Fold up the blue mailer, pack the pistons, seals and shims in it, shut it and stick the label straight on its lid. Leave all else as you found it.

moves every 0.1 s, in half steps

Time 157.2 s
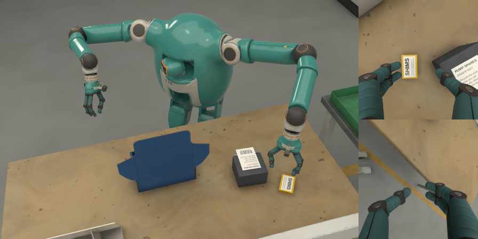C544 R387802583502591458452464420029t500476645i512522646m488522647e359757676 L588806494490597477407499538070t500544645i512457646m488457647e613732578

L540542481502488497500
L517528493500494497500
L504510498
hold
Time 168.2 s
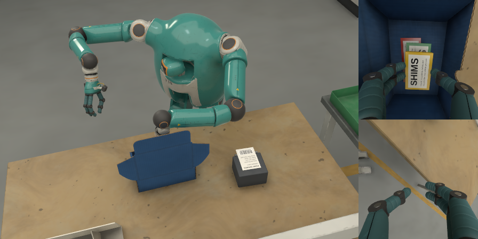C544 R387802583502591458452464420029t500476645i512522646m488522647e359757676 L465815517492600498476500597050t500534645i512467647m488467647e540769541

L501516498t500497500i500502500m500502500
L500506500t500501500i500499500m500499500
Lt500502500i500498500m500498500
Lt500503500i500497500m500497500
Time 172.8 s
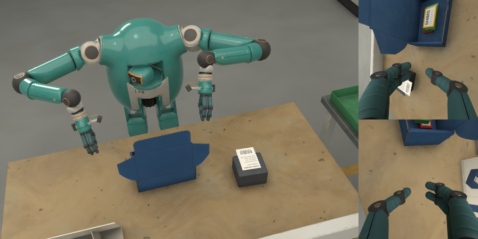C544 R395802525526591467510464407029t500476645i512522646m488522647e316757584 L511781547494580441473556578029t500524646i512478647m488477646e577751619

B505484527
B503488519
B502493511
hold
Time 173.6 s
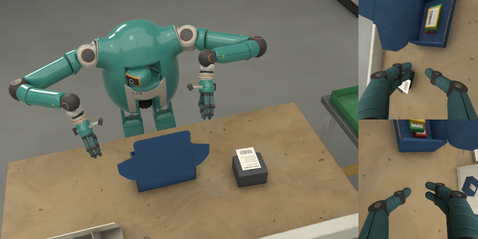C544 R399798519534589471511465407027t500477645i512522646m488521647e316758573 L512779546491580441466553577026t500522645i512479646m488478646e573751626

R550432459515504461500t500502500i500499500m500498500 L501462442502504543500t500499500i500501500m500501500
R564414450519506452500t500506498i500495499m500495498 L497450427504504554500t500496499i500503499m500503499
R571408447521506446500t500499501i500500501m500501501 L491446418504504561500t500501501i500499501m500501501
R571408447522506444500 L485448416504502561500t500499500i500501500m500501500
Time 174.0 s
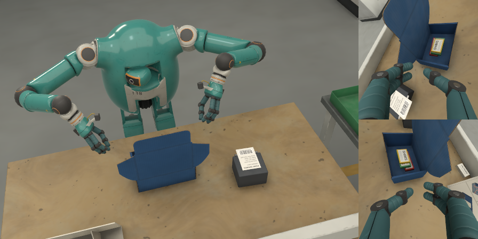C544 R414780508563575481497478403021t500481645i512519646m488519646e323761566 L510768530458571444450533580022t500519645i512481646m488480646e572756622

R569408446520506443500i500501501m500502501 L483450420504502561500t500502501i500499501m500500501
R570412449519506445500t500499500 L483452427504502561500
R567426456519506452500 L483460437504500557500
R562444463515506461500 L482468446503500548500
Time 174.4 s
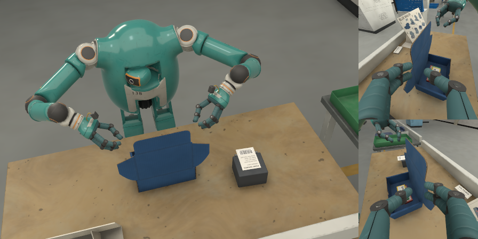C544 R428763499585552487488494401024t500479645i512520647m488520647e335767557 L506759517433552446442509581023t500520645i512480647m488480647e565765611

R556470473508504474500 L477484457502500533500
R549492483505502486500 L473500469500500517500
R527500492 L480504483
R508502499
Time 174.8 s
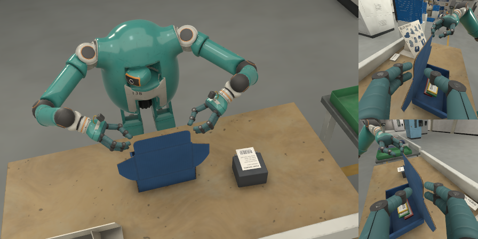C544 R438759494590541487486501401024t500479645i512520647m488520647e343770553 L501757510426541447442499581024t500521645i512480647m488480647e560769605

R500500500498500499500
hold
hold
R507506493 L495506489498498499500
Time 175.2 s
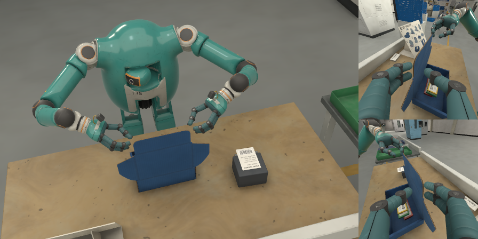C544 R438759494590541487486500401024t500479645i512520647m488520647e343770553 L501757510426541447442500581024t500521645i512480647m488480647e561769605

R515512489497500500500 L489512480497498500500
R522514489 L483514479
R523512492 L481512482
R522510496 L480510483498500499500
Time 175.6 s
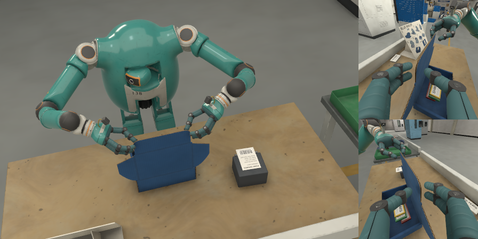C544 R442762492590541487486499401024t500479645i512520647m488520647e347771551 L497760505426540446441500581024t500521645i512480647m488480647e558770602

R518510498t500504500i500495500m500495500 L480508486t500496500i500504500m500505500
R511504498t500505500i500494500 L489504492t500495500i500505500
Ri500494500m500495500 L497502498t500495500i500505500m500505500
R502500501t500505500i500494500m500494500 Lt500495500i500505500m500506500
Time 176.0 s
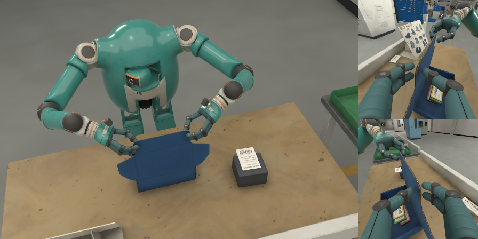C544 R444763492590541487486499401014t500484645i512515647m488515647e349771551 L495761504426540446441501581014t500516645i512485647m488485647e556771600

Rt500505500i500494500m500494500 Lt500495500i500505500m500505500
Ri500494500m500494500 Lt500495500i500505500m500506500
Rt500505500i500494499m500494499 Lt500495500i500506500m500506500
Rt500505500i500494499m500494499 Lt500495500i500506500m500506500
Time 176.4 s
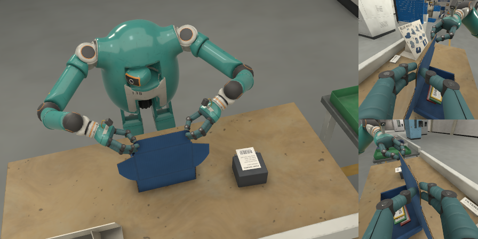C544 R445763492590541487486499401003t500489645i512508647m488510647e349772551 L495761504426540446441501581003t500511646i512491647m488491647e556771600

Rt500505500m500499499 Lt500500499i500506500m500503500
Rt500503498i500497499m500495498 Lt500495498i500503499m500505498
R500500500t500511494i500491496m500488495 Lt500486493i500508495m500511494
Rt500519489i500485492m500482492 Lt500478489i500513492m500517491
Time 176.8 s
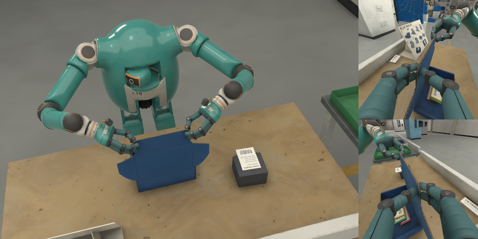C544 R445763492590541487486499401000t500491645i512506646m488509647e349772551 L495761504426540446441501581000t500509645i512495646m488492647e556771600

R499500502497500498500t500521488i500484491m500481491 L502502501497500498500t500477487i500514492m500518490
R497502508477498494500i500484492m500481491 L500504507477500494500m500519491
R494506515454496490500 L499508516455504488500t500479488
R495512521440488488500 L498512520443512484500i500515492
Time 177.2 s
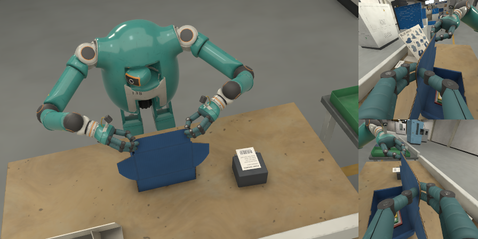C544 R444764494593532481488477403000t500492644i512506646m488506646e346776553 L494761506427532440444523580000t500508644i512493646m488493646e558775604

R495516518436480490500i500483491m500484492 L499516519438518481500i500516492
R495520514435476491500 L500518514437522478500
R498522510434474493500i500481490 L501522513437526475500i500518491m500515492
R498528510436472497500 L500526510439528472500
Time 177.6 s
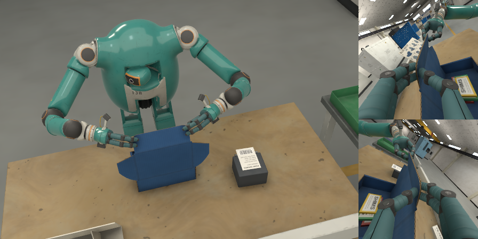C544 R443765498598517486500434425000t500492644i512507647m488505646e346788559 L493763510420516442465566567000t500508644i512493646m488494646e555787608

R499530509436470501500 L501530508443530470500
R500530507437468507500 L501530506446530465500
R501532506436468511500 L501530506447530461500e489498485
R501532506435470516500 L500530503449528457500
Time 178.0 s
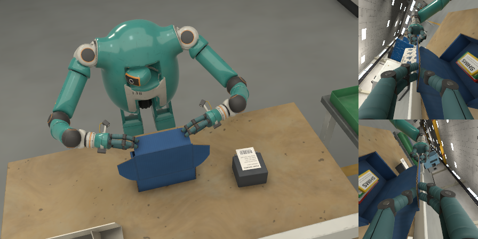C544 R442771500598518500517408465000t500492644i512506646m488506645e352792558 L493769512413518454499592539000t500508645i512494646m488494645e551792606

R502532504437474520500 L499530502452524454500
R503534502435480523500m500486494e497482491 L501532498452518450500
R504536498434488525500 L501532496453512448500
R505536496437492524500 L500532493455508449500
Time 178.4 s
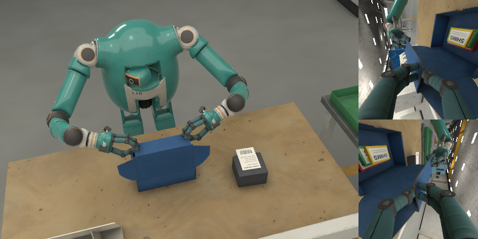C544 R443776500595532498532407515000t500491645i512506646m488506645e352790557 L493775512418533454536593503000t500509645i512494646m488494644e551789604

R506532499448494522500t500516491i500486493m500490496 L499528494464506458500t500483491i500512494m500511496
R503516502493496507500t500506497i500495498m500496499 L500510500494504491500t500494497i500504498m500504499
R498496506537498492500t500500499i500501500m500499500 L501490506527502524500t500500499i500499500m500501500
R497484508562502485500t500498500i500502500m500501500 L500478507543498543500t500502500i500498500m500499500
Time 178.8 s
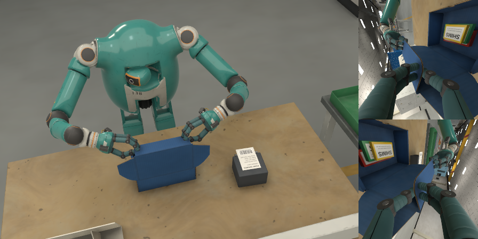C544 R442777500595532500532406513002t500489645i512507646m488508646e351790557 L493775512416533456534594504002t500512646i512494646m488492645e551790605

R496476509566506483500t500497500i500503500m500502500 L502472511547492548500t500502499i500496500m500498499
R486476510561510486500t500496500i500504500m500503499 L511474515545488541500t500503499i500495500m500496499
R474478506553512491500t500490500i500514500m500512500 L525476517540490533500t500510500i500487501m500487501
R460480501539508496500i500515499m500514500 L535480520531492522500
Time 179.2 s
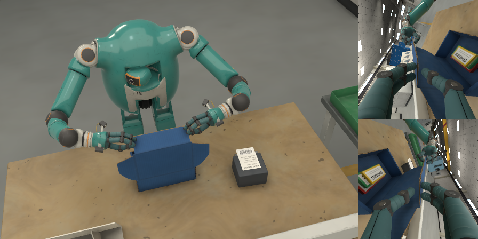C544 R438771502597522504522407471016t500482645i512516647m488515645e350791558 L496769516412521458506593536015t500518645i512486646m488485645e552791607

R452486496530506499500t500497500i500509499m500506501 L545486519525494513500t500503500i500494500m500495501
R446490489530508506500t500498500i500502500m500502501 L558496518527494507500t500501500i500497500m500498501
R448494483536514511500i500498501 L572508516533490506500e535472527
R461494483547520513500 L574518510544484506500t500501500
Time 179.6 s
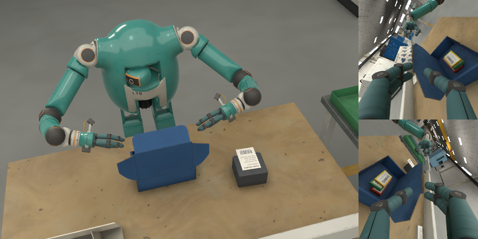C544 R427769499596526502523419447024t500479645i512521647m488520646e344787559 L510769519414526457497583556023t500520646i512481646m488481647e558787612

R471498482555522516500 L567526503556478507500
R463508476558524518500i500499500e475452494 L550524488560476508500
R451520468560526522500 L535520478563476507500
R455530464559524524500 L524518473563476507500
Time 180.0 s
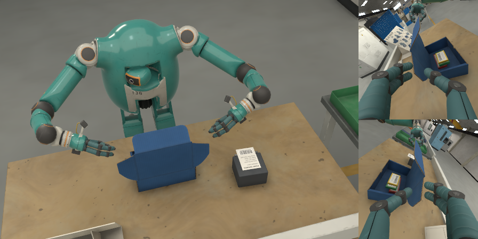C544 R419772494592540499520453414024t500479645i512520647m488520646e338777558 L520774517419541457480549585023t500521646i512481646m488480647e562778612

R469540461556522524500 L519524472563476507500
R487548459556520524500 L517530473563478507500
R504550463553518522500 L510532475560482505500
R518546474537512516500 L493534478544488504500
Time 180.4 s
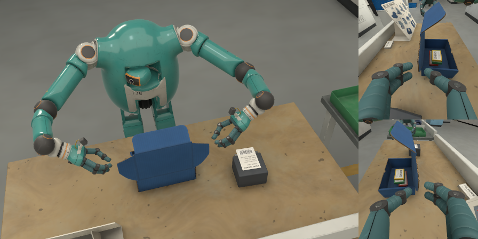C544 R417782486584554507512494401024t500479645i512520647m488520646e345770552 L523781511423554466465507593023t500521646i512481646m488480647e559770603

R526536487522508510500 L478532482526492501500
R519522497 L482520490
L494506498503498500500
hold
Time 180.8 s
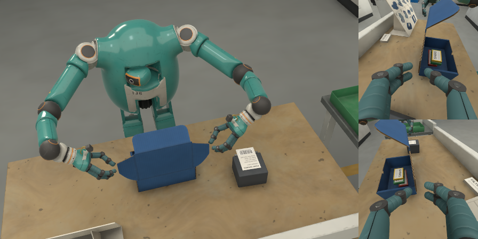C544 R420786485582556509510500401024t500479645i512520647m488520646e350769550 L520784510423556469462500593023t500521646i512481646m488480647e556770600

hold
hold
hold
R508500510 L490500498500502500500
R516500519 L479500495500504500500
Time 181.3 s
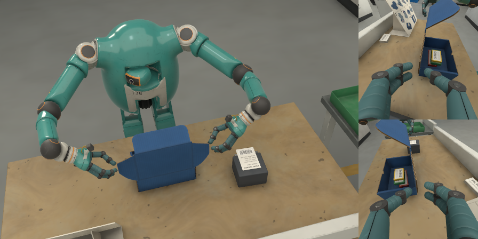C544 R420786486582556508510500401024t500479645i512520647m488520646e349770550 L519784510423556469462500593023t500521646i512481646m488480647e556770600

R525500517 L473500493
R526500511 L476500493
R526500508 L477500494
R523500506 L482500495
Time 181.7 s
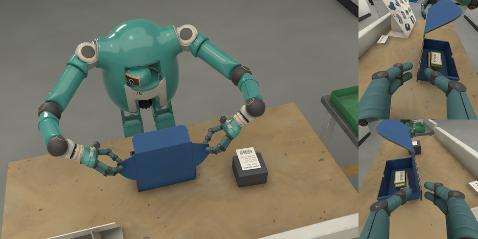C544 R426786489582556508510500401024t500479645i512520647m488520646e349772550 L514784508423556470464500593023t500521646i512481646m488480647e554771598

R514500505 L490500498
hold
hold
Rt500504500i500495500m500496500 Lt500496500i500504500m500504500
Rt500505500i500494500m500495500 Lt500495500m500505500
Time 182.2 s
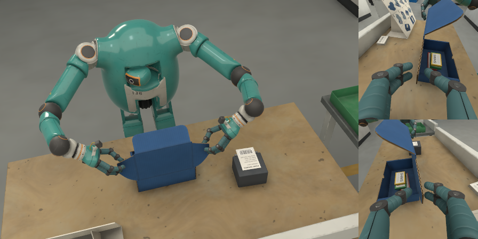C544 R428786490582556508510500401023t500479645i512519647m488520647e350772550 L513784508423556470464500593022t500520646i512481646m488481647e554771597

Rm500495500 Lt500495500i500505500m500505500
Rt500505500i500494500m500495500 Lt500495500i500505500m500505500
Rt500505500i500494500m500495500 Lt500495500i500505500m500505500
Rt500505500i500494500m500495500 Lt500495500i500505500m500505500
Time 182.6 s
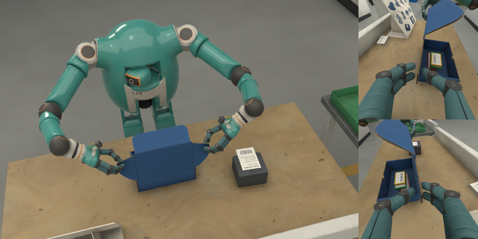C544 R427786490582556508510500401010t500486645i512512647m488514647e350772550 L513784508423556470464500593010t500514646i512487647m488487647e554771597

Rt500505500i500494500m500495500 Lt500495500i500505500m500505500
Rt500505500i500494499m500495500 Lt500495500i500505500m500505500
Rt500505500i500499499m500494500 Lt500497500i500505500m500505500
Rt500505500m500494500 Lt500501500i500505500m500501500
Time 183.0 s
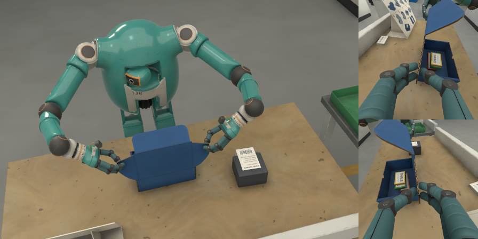C544 R427786490582556508510500401001t500491646i512508647m488509647e350772550 L513784508423556470464500593001t500510646i512492647m488491647e554771597

Rt500504498i500495498m500496498 Lt500491496i500505498m500507497
Rt500512493i500487495m500490494 Lt500482490i500510494m500513493
Rt500520488i500481492m500483491 Lt500476486i500515491m500518490
Rt500521487i500482491m500482491 L500500500
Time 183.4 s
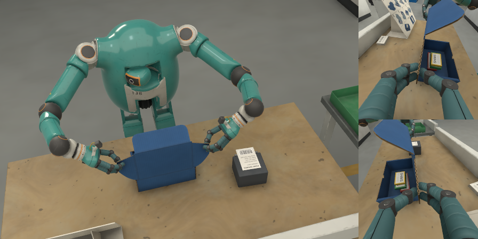C544 R428786490582556508510500401000t500493645i512506646m488508646e350772550 L513784508423556470464500593000t500508645i512495646m488493646e554771597

R500500500t500521488 Lt500478488
hold
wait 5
R499502516500506503500 L497500518500494500500
R498502535500512503500 L492500533501488498500
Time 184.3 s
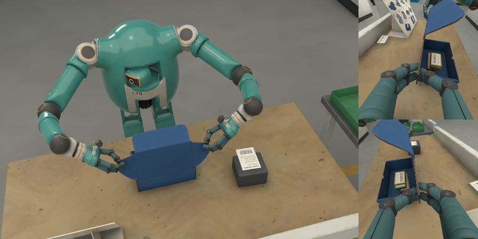C544 R427786491582557506507500400000t500493645i512506646m488508646e348772551 L512784510424556468461500592000t500508645i512495646m488492646e555772599

R501504547500522503500e435514537 L483502542502476497500e546512564
R509506550499534502500 L479504541501464498500e551506574
R518508551500546500500 L470506540501452498500e548500578
R528508551502556501500 L462506534503444500500
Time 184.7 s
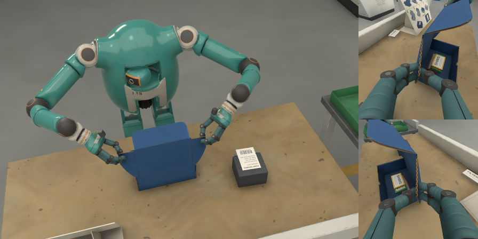C544 R428787500579559481477499403000t500493645i512507646m488507646e333774560 L508785518439559447435501576000t500507645i512494645m488492646e566773615

R536510550503556502500e467490523 L456508528503442500500e523488540
R541512543503554502500e504518505 L457510519504442498500e500512510
R545512534503554502500i500481493m500486493e541550487 L456510511506444499500e477542477
R554512528503552502500e571556469 L456510501506446499500e461548451
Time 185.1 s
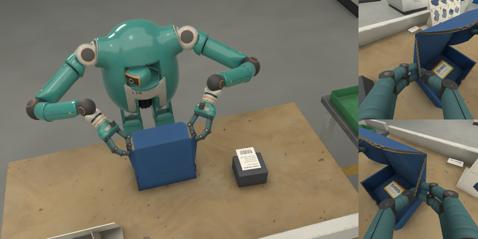C544 R434788508563560451439500421000t500492645i512511646m488505646e331777563 L501786522466560428410500543000t500507645i512492645m488494646e567775619

R555516526503544502500 L458514497503454500500
R548520526503532502500 L459518503503466500500
R534530531504516501500i500476490m500485492 L466528513503482500500i500518494m500514493
R520538534504500501500 L476536520503498500500i500520493
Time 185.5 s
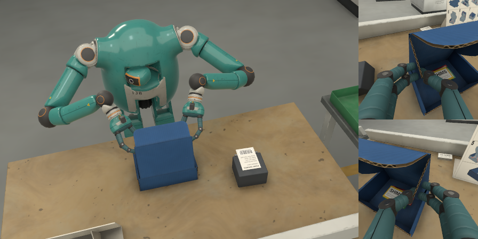C544 R440791513549560438422500438001t500492645i512515648m488506646e344785558 L495789525484560422402500521000t500508645i512487647m488494646e560782611

R512546532502488501500 L486542524502508501500t500479488i500522491
R507550529500484500500 L488546524499512502500
R503552524500482497500 L491548520499514502500i500525489m500514493
R501552520500482497500e464516534 L492548519499516502500
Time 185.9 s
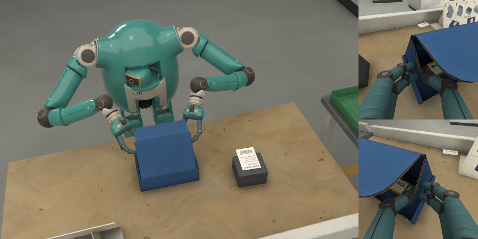C544 R439800519554558439426499433001t500492645i512515648m488506646e339790564 L494798530479558421403500526000t500508645i512486647m488494646e562787619

R497550515501482498500 L497546515499518502500
R490546510501482498500 L504542512499516502500e517500541
R491536506503484500500 L506532509500514500500i500523490
Li500526488
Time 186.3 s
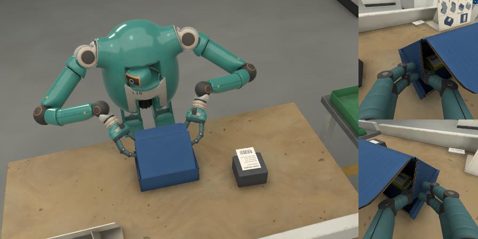C544 R437805521560556442431499428002t500490646i512514648m488506646e332792571 L495804533473556422406501533001t500509646i512488647m488495645e565789627

Lm500512494
Rt500524486i500475489m500486493
hold
R497510500504496501500t500513494i500487496m500493497
R496504502503500500500t500499500i500499500m500499500
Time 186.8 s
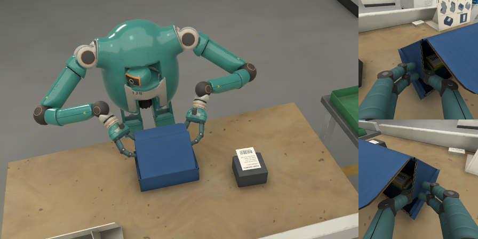C544 R437806521560556442431499428003t500490646i512514648m488505645e332792571 L495804533473556422406501533001t500509646i512488647m488495645e565789628

R496500502503502500500t500498500i500502500m500502500
Rt500498500i500503500m500503500 Lt500476486m500511495
R496500502498496499500t500501499i500502500m500502500
R494500508495492494500t500500499i500502500m500502500
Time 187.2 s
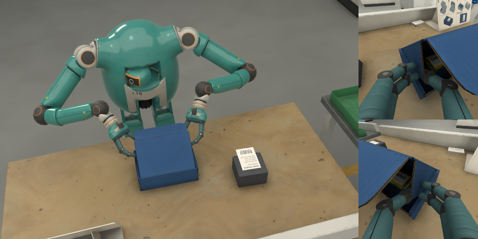C544 R436806522560555442431500428008t500486646i512516648m488507645e332793572 L495804533472556422406501534000t500509646i512488647m488495645e565789628

R490502518494484491500t500491499i500508499m500511501
R484502526493476493500t500481499i500515499m500520501
R480502532496468495500t500473498i500521499m500525501
R476504537498464499500t500468497i500525499m500525501
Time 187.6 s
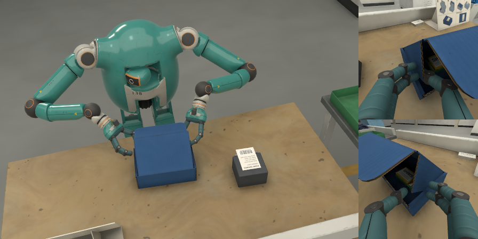C544 R433806528573549453446500416048t500465645i512532647m488527647e322788578 L495804533472556422406500534000t500509646i512489647m488495645e565788628

R469504530500464503500t500482499i500517499m500522500
R462500520504468505500t500493500
R455494508506472509500t500501501
R452492498506476512500t500502501
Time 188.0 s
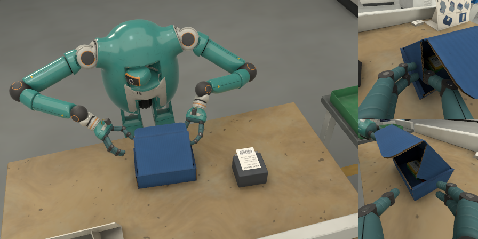C544 R425805532579554472467500406075t500452645i512545647m488545647e312764580 L495804533472556422406500534000t500509646i512489647m488495645e565788628

R450490492505480513500 Lm500510496
R460478494505482513500
R475458497504484512500
R501442496504486512500
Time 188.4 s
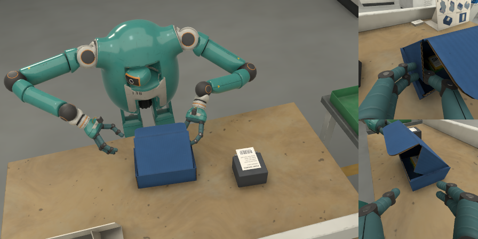C544 R417799531577562483479500402075t500453645i512545647m488545647e310752582 L495804533472556422406500534000t500509646i512489647m488495645e565788628

R531432490507486515500
R556430486507484517500 L504510498
R567436484506484519500
R568442486507482525500
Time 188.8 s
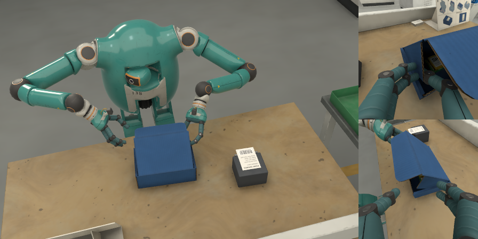C544 R429784529569572496491503400075t500453645i512545647m488545647e321753568 L495804533472556422406500534000t500509646i512489647m488495645e565788628

R565448491510480534500
R557458498510478541500 Lm500509496
R551476504511478544500
R555490505511478544500
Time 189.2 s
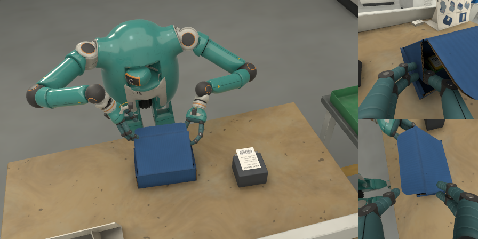C544 R441777529544589512505511401075t500453645i512545647m488545647e345748549 L495804533472556422406500534000t500509646i512489647m488495646e565788628

R575498501509478543500
R584504498506480536500
R582508498505482528500
R568512496502486521500
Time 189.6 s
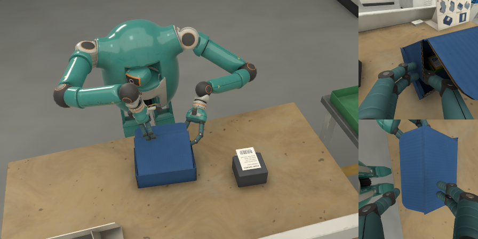C544 R457778529518596522517519403075t500453645i512545647m488545647e376742542 L495804533472556422406500534000t500509646i512490647m488495646e565788628

R557518496503490517500
R541524497501492513500 Lm500508497
R526528498500494507500
R514522498500498503500
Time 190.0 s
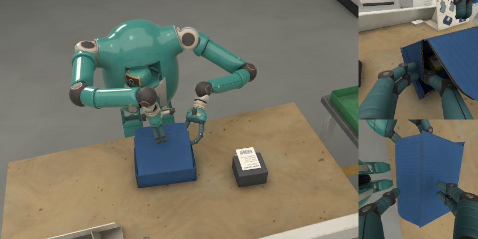C544 R465783529509597524521522405075t500453645i512545647m488545647e391741542 L495804533472556422406500534000t500509646i512490647m488495646e565788628

hold
hold
hold
hold
R501514508502510501500
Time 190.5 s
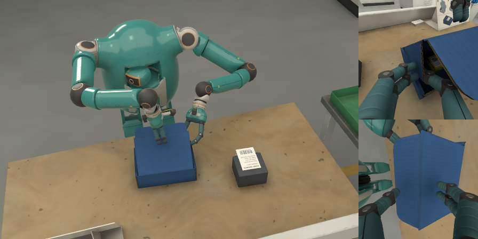C544 R465784529509597525520522405075t500453645i512545647m488545647e392742542 L495804533472556422406500534000t500509646i512490647m488495646e565788628

R503526517502518501500e485508497
R501526513
R500520503501504498500 L501508498503504500500t500481490i500519492m500506498
R501516498 L504504498502514501500t500493497i500507497m500502499
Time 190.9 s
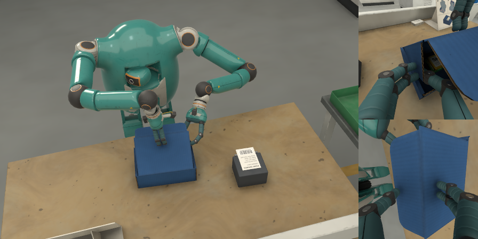C544 R465788531511596524512523403076t500453645i512545647m488546646e390744542 L495805533471556423406500535000t500509646i512489647m488495646e565788628

R500514500 L505498496500524500500t500501500i500499500m500499500
L505494496498520499500t500502500i500498500m500498500
L504496498497510500500t500499499i500501500m500499500
Rm500498501 L504498505495506504500t500499499i500499500m500498500
